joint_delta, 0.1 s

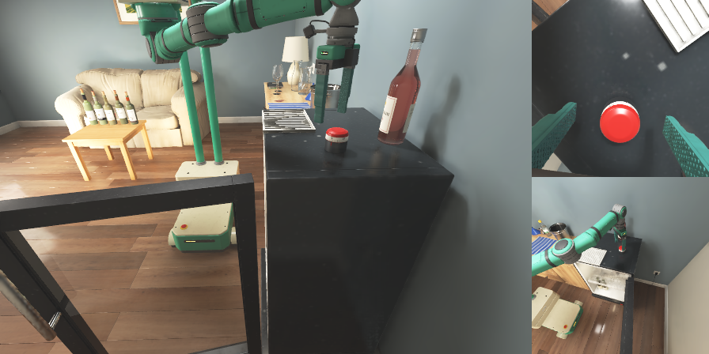R joints -32 99 -87 38 -87 99 -155, 575 602 1100, 0 0 -100, -71 71 0, 110. Camera 1237 411 1298, -86 1 -52, 2 100 -1

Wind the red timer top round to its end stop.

R497500500497500500499500
